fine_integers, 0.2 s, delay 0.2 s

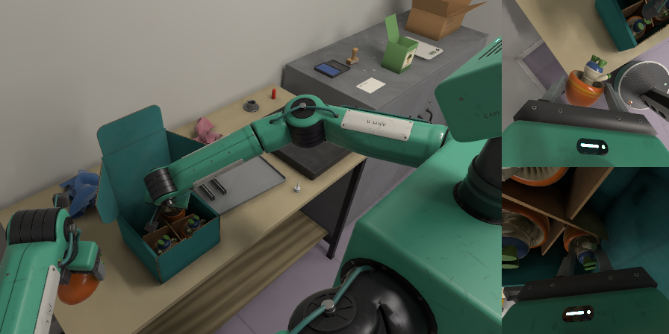R 693 122 89, 40 -29 -87, 73 68 11, 39. L 544 425 229, 22 -12 -97, -67 -74 -6, 76. Base. Camera 31 467 906, 52 -52 -68, -68 -74 4
69268,12242,8870,10860,23940,-1363,3886,54398,42467,22900,28767,-11174,3915,7576,0,0,0

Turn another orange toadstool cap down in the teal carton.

68794,12325,9594,10859,23940,-1363,3886,54401,42480,22912,28765,-11172,3922,6789,0,1,-3
